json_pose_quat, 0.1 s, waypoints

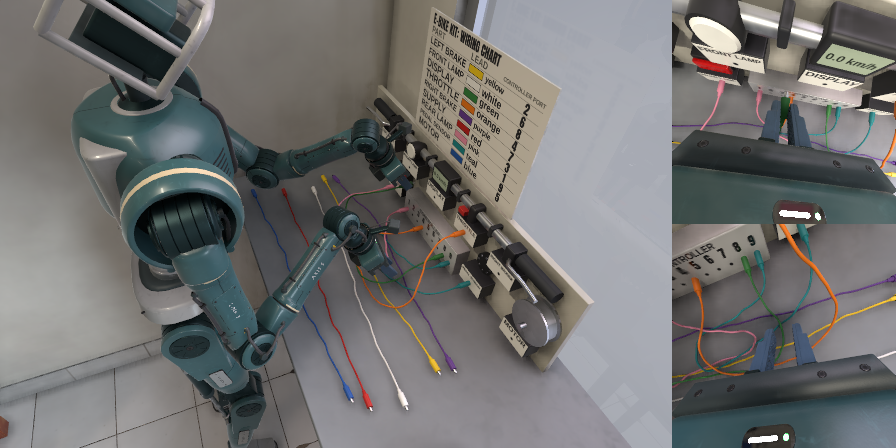R 455 -172 93, 56 -9 -82, -14 -99 2, 24. L 577 -1 186, 57 0 -82, -1 -100 -1, 11. Base. Camera 89 -765 908, 26 67 -70, 93 -36 0
{"right": {"position": [0.455, -0.172, 0.093], "rotation": [0.029, 0.953, -0.064, 0.296], "gripper": 0.024}, "left": {"position": [0.577, -0.001, 0.186], "rotation": [0.003, -0.954, 0.005, -0.301], "gripper": 0.011}, "base": [0.000, 0.000, 0.000]}

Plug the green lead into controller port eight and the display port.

{"right": {"position": [0.419, -0.218, 0.100], "rotation": [0.033, 0.949, -0.114, 0.292], "gripper": 0.023}, "left": {"position": [0.581, -0.023, 0.184], "rotation": [0.004, -0.954, 0.003, -0.299], "gripper": 0.000}}
